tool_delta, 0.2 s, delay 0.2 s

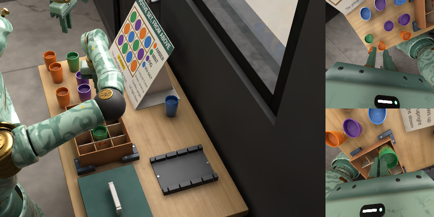R -204 1112 1177, 0 100 -1, 100 0 8, 4. L -336 998 1392, 0 100 0, -35 0 -94, 20. Base. Camera 1258, 1 71 70, 100 -2 0

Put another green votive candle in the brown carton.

R501500556500500500496 L500500500
